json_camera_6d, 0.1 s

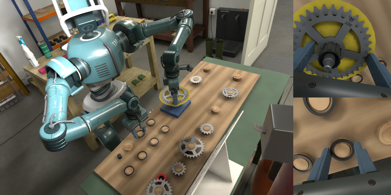R -32 166 959, 18 74 65, -72 55 -42, 42. L 138 -12 997, 17 75 64, -1 65 -76, 94. Base. Camera 774, -17 -74 -65
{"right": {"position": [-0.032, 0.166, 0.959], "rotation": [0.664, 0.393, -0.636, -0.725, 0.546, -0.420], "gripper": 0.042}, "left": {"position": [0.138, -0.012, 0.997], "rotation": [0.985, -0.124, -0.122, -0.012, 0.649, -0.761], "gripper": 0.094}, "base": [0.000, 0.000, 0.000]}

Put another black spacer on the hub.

{"right": {"position": [-0.032, 0.166, 0.958], "rotation": [0.665, 0.392, -0.636, -0.724, 0.546, -0.421], "gripper": 0.036}, "left": {"position": [0.137, -0.015, 0.994], "rotation": [0.985, -0.125, -0.122, -0.012, 0.649, -0.761], "gripper": 0.101}, "base": [0.000, 0.000, 0.000]}
